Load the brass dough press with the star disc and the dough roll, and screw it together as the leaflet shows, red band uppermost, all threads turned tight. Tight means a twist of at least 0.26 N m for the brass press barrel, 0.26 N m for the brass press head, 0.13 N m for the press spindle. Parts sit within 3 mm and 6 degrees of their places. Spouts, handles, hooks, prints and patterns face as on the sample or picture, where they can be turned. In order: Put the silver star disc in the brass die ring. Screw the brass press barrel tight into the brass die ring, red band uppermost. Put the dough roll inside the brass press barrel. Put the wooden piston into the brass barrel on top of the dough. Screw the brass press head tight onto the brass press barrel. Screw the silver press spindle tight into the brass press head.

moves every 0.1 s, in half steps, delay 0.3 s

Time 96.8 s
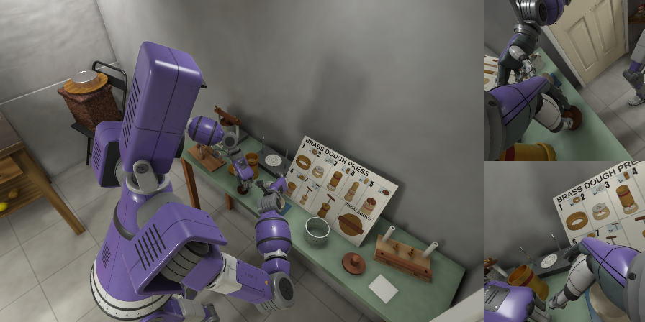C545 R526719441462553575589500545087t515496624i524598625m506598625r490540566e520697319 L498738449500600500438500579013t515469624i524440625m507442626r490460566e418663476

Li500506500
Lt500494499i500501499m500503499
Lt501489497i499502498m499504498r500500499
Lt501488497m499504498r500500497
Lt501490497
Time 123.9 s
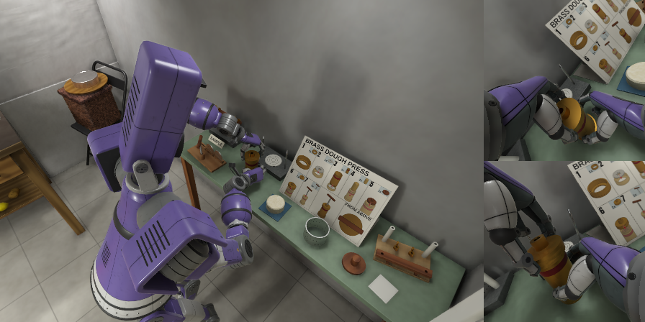C545 R509734472487553584599500515054t515513624i523582625m506581625r490543556e493706353 L509715474500600500401500483064t515495625i524415625m506416625r490460558e415644480

R500500500 L498500500500570502500r500499499
L496500500500570500500e528520498
L496500500498582500500
L496500500500602502500r500499499
L498500500500612502500
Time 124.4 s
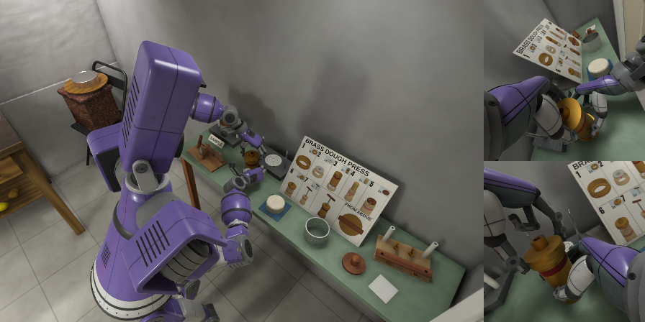C545 R509734472487553584599500515054t515513624i523582625m506581625r490543556e493706353 L509715474500600501409500542064t515495625i524415625m506416625r490458556e419645479

L498502500500616502500e614516470
L496502502500616502500
L496500502500618502500
L496500502500618502500
L496500502502618502500
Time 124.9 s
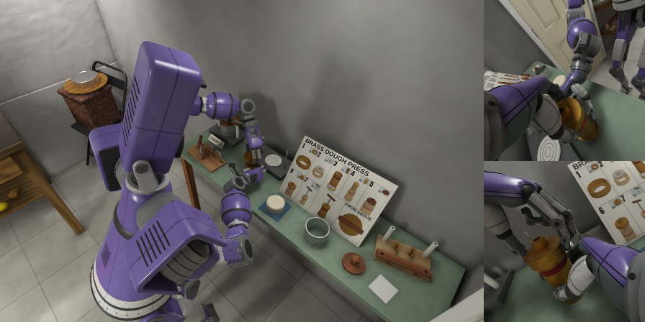C545 R509734472487553584599500515054t515513624i523582625m506582625r490543556e493706353 L509716473501600500481500598064t515495625i524415625m506416625r490457555e442651474

L498500502504608504500e591496428
L498500502504594504500
L498498504502566502500
L500500504500530502500
hold
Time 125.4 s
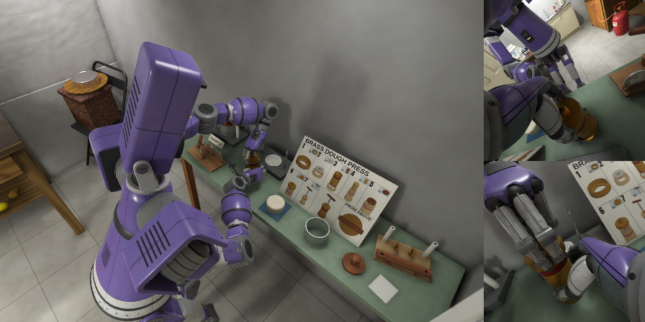C545 R509734472487553584599500515054t515513624i523582625m506582625r490543556e493706353 L509716473501600500570500571064t515495625i524415625m506416625r490457555e466651458

L500500502502502502500
hold
L500500502502500500500
hold
hold
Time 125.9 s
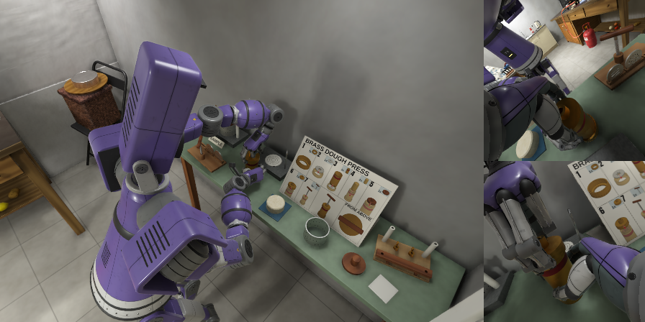C545 R509734472487553584599500515054t515513624i523582625m506582625r490543556e493706353 L509716473500600499580500560064t514494625i524415625m506416625r490457555e468652456

Lt501482499
Lt501491500i500506500m500506499
Lt500501500i500499500m500500501
Lm500499500
Lt500502500i500499500m500499500
Lt500502500i500499500m500499500
Lt500503500i500497500m500498500
Lt500506500i500492500m500491500r500502504
Lt501504500m501490499r500503506
Li500496500m501494500r500503507
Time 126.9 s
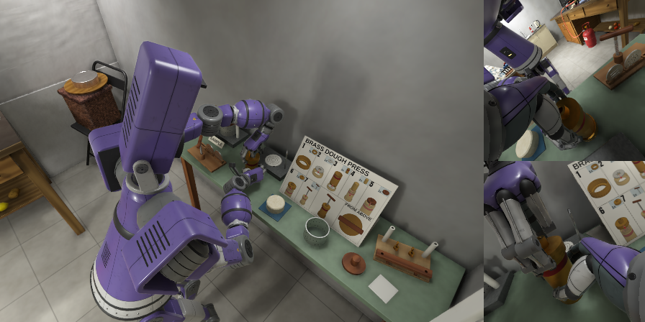C545 R509734472487553584599500515054t515513624i523582625m506582625r490543556e493706353 L509716474500600500579500561071t514497625i524411625m506412626r490457555e468651456

Lm500499500r500501506
L500500500500474500500m500502500r500500504
L500500500500434500500r500499503
L498500502500402500500e445498550
L498498500500388500500r500500501
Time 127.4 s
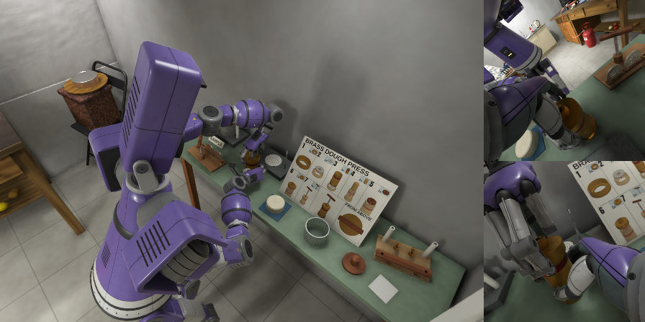C545 R509734472487553584599500515054t515513624i523582625m506582625r490543556e493706353 L509716474500600500576500565082t515501625i524405625m506404625r490460564e468652456

L500498500498384500500
L500498500498382498500e376494570
L500498500498382498500
L500498500500380498500
L500498498500384498500e384480534
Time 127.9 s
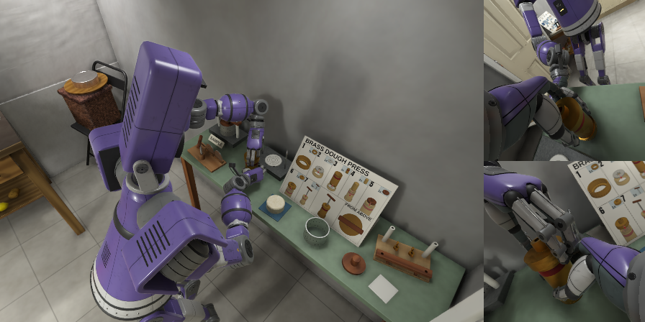C545 R509734472487553584599500515054t515513624i523582625m506582625r490543556e493706353 L509716474499600501493499600081t515502625i524405625m506405625r490460566e447651471

L500500500500388498500
L500500500498396498500e427460513
L500498498498418496500
L500498498500434496500
L500500498500438498500
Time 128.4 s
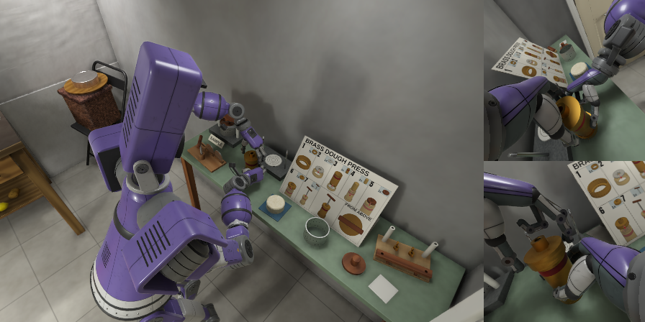C545 R509734472487553584599500515054t515513624i523582625m506582625r490543556e493706353 L509716474498600501412498547081t515502625i524405625m506405625r490460566e420645479

L500500498500436500500e488490501
L500500498498434500500e488516501
L500500500500434500500e490536499
L502498502500426500500e500548498
L502498502500408498500
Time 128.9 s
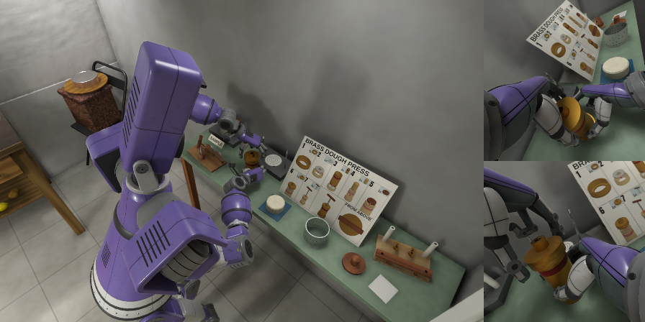C545 R509734472487553584599500515054t515513624i523582625m506582625r490543556e493706353 L509716474499600500400499492081t515502625i524405625m506405625r490460566e415641480

L500502502500392500500
L502496502502388498500
L500500500502410500500
L500500500502448500500
hold
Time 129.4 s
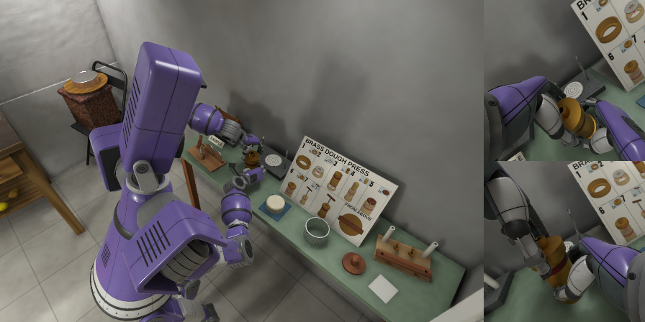C545 R509734472487553584599500515054t514513624i523582625m506582625r490543556e493706353 L509715474500600499438500422081t515502625i524405625m506405625r490460566e423651479

hold
L500502500500500502500
hold
hold
Lt500496500i500505500m500505500
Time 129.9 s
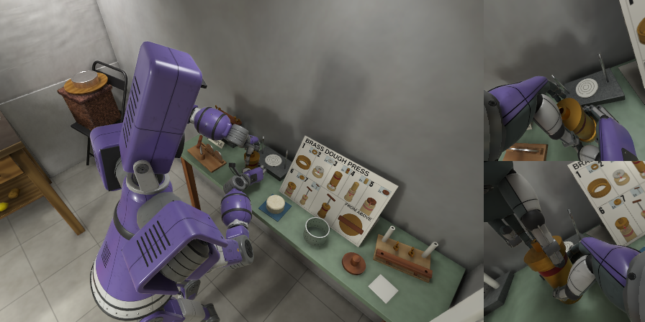C545 R509734472487553584599500515054t514513624i523582625m506582625r490543556e493706353 L509715474500600500457500410081t515502625i524405625m506405625r490460566e428652478

Li500506500
Lt500496500i500506500m500505500
Lt500496500i500506500m500505500
Lt500496500i500506500m500505500
Lt500501500i500506500m500505500
